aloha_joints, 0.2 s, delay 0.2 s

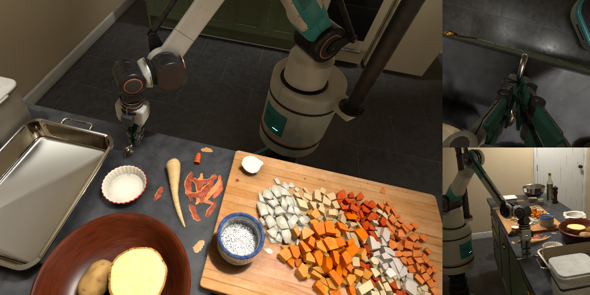R joints 5 42 138 -5 84 130, 691 -76 21, 9 -9 -99, -71 70 -12, 7. Torso joints 142. Camera 794 569 750, -35 -51 -79, -86 51 5
[0.086, 0.736, 2.403, -0.079, 1.474, 2.266, 0.06, 0.142]

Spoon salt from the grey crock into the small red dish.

[0.085, 0.703, 2.368, -0.079, 1.474, 2.262, 0.00, 0.142]
